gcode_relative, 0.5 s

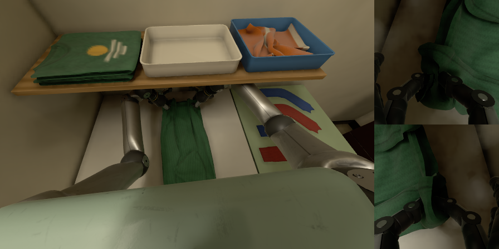R 663 -108 832, 33 42 -85, 94 -24 25, 1, tips 0 -19 143, 23 78 145, 0 -1 145, -23 86 142. L 657 49 836, 34 -40 -85, -93 -26 -25, 0, tips 0 10 144, 23 -78 145, 0 -8 147, -23 -89 140. Base. Head -6 59. Camera 124 -8 1457, 51 -6 -86, -11 -99 0

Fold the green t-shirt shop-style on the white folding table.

T1 G91 G1 X-13.4 Y-1.3 Z2.4 A-1.0 B-1.5 C0.0 S0.0
T2 G91 G1 X-9.0 Y1.5 Z11.4 A0.6 B-2.6 C0.2 S0.0
M100 (base) 0.8 0.0 0.0
